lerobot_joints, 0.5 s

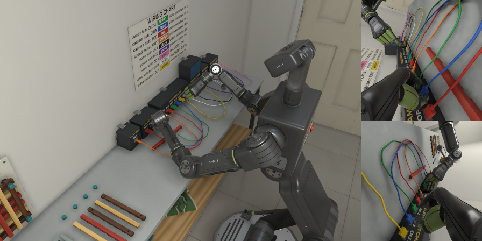R joints 36 22 -2 88 59 -85 -96, 601 -239 949, 65 0 -76, -3 100 -3, 15, tips 15 26 124, 16 68 125, 6 43 74, -10 40 66, -21 39 60. L joints 51 9 -39 66 55 -57 -79, 652 11 891, 62 -1 -78, 5 100 3, 7, tips 15 -31 124, 15 -62 126, 7 -45 62, -10 -43 56, -22 -42 51. Torso joints 431. Base. Camera -106 1000 1911, 41 -67 -62, -86 -51 -1
{"right_j1.pos": 36.4, "right_j2.pos": 22.4, "right_j3.pos": -2.2, "right_j4.pos": 87.7, "right_j5.pos": 59.5, "right_j6.pos": -84.8, "right_j7.pos": -95.6, "right_grip.pos": 15, "right_thumb_x.pos": 14.9, "right_thumb_y.pos": 26.0, "right_thumb_z.pos": 123.9, "right_index_x.pos": 15.6, "right_index_y.pos": 68.1, "right_index_z.pos": 124.9, "right_middle_x.pos": 6.3, "right_middle_y.pos": 43.4, "right_middle_z.pos": 74.0, "right_ring_x.pos": -9.8, "right_ring_y.pos": 40.3, "right_ring_z.pos": 65.9, "right_little_x.pos": -21.5, "right_little_y.pos": 38.7, "right_little_z.pos": 59.7, "left_j1.pos": 50.7, "left_j2.pos": 9.3, "left_j3.pos": -39.1, "left_j4.pos": 66.5, "left_j5.pos": 55.1, "left_j6.pos": -57.4, "left_j7.pos": -78.8, "left_grip.pos": 8, "left_thumb_x.pos": 15.1, "left_thumb_y.pos": -31.1, "left_thumb_z.pos": 123.8, "left_index_x.pos": 15.2, "left_index_y.pos": -61.8, "left_index_z.pos": 125.9, "left_middle_x.pos": 6.8, "left_middle_y.pos": -44.9, "left_middle_z.pos": 62.4, "left_ring_x.pos": -9.9, "left_ring_y.pos": -43.3, "left_ring_z.pos": 55.9, "left_little_x.pos": -21.8, "left_little_y.pos": -41.6, "left_little_z.pos": 50.7, "t1.pos": 431.2, "forward.pos": 0.0, "left.pos": 0.0, "turn_left.pos": 0.0}

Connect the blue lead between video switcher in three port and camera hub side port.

{"right_j1.pos": 36.4, "right_j2.pos": 22.4, "right_j3.pos": -2.2, "right_j4.pos": 87.7, "right_j5.pos": 59.5, "right_j6.pos": -84.8, "right_j7.pos": -95.6, "right_grip.pos": 15, "right_thumb_x.pos": 15.1, "right_thumb_y.pos": 26.1, "right_thumb_z.pos": 124.0, "right_index_x.pos": 15.5, "right_index_y.pos": 67.8, "right_index_z.pos": 124.8, "right_middle_x.pos": 6.2, "right_middle_y.pos": 43.5, "right_middle_z.pos": 73.7, "right_ring_x.pos": -9.8, "right_ring_y.pos": 40.4, "right_ring_z.pos": 65.4, "right_little_x.pos": -21.3, "right_little_y.pos": 38.7, "right_little_z.pos": 59.8, "left_j1.pos": 52.0, "left_j2.pos": 8.5, "left_j3.pos": -38.7, "left_j4.pos": 63.6, "left_j5.pos": 56.5, "left_j6.pos": -57.4, "left_j7.pos": -80.4, "left_grip.pos": 0, "left_thumb_x.pos": 16.6, "left_thumb_y.pos": -43.5, "left_thumb_z.pos": 120.2, "left_index_x.pos": 17.3, "left_index_y.pos": -48.3, "left_index_z.pos": 121.8, "left_middle_x.pos": 6.7, "left_middle_y.pos": -45.2, "left_middle_z.pos": 63.2, "left_ring_x.pos": -10.2, "left_ring_y.pos": -42.7, "left_ring_z.pos": 55.6, "left_little_x.pos": -21.3, "left_little_y.pos": -41.2, "left_little_z.pos": 51.3, "t1.pos": 431.2, "forward.pos": 0.0, "left.pos": 0.0, "turn_left.pos": 0.0}
